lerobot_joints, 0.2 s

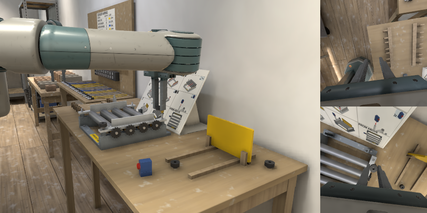R joints 87 36 -82 99 -92 97 58, 624 -183 133, 1 0 -100, 7 -100 0, 28. L joints 101 76 -89 121 -82 99 -55, 464 435 193, 0 0 -100, 98 -18 0, 43. Torso joints 676. Base. Camera -27 -907 375, 65 72 -24, 74 -67 1
{"right_j1.pos": 86.6, "right_j2.pos": 36.1, "right_j3.pos": -81.5, "right_j4.pos": 99.0, "right_j5.pos": -92.2, "right_j6.pos": 96.6, "right_j7.pos": 58.4, "right_grip.pos": 22, "left_j1.pos": 101.4, "left_j2.pos": 76.0, "left_j3.pos": -89.1, "left_j4.pos": 120.9, "left_j5.pos": -81.8, "left_j6.pos": 98.5, "left_j7.pos": -55.0, "left_grip.pos": 34, "t1.pos": 676.0, "forward.pos": 0.0, "left.pos": 0.0, "turn_left.pos": 0.0}

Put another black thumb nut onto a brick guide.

{"right_j1.pos": 85.4, "right_j2.pos": 35.6, "right_j3.pos": -81.9, "right_j4.pos": 98.9, "right_j5.pos": -93.6, "right_j6.pos": 95.2, "right_j7.pos": 58.1, "right_grip.pos": 12, "left_j1.pos": 101.4, "left_j2.pos": 76.0, "left_j3.pos": -89.1, "left_j4.pos": 120.9, "left_j5.pos": -81.7, "left_j6.pos": 98.5, "left_j7.pos": -54.9, "left_grip.pos": 34, "t1.pos": 676.0, "forward.pos": -0.1, "left.pos": -0.1, "turn_left.pos": 0.0}
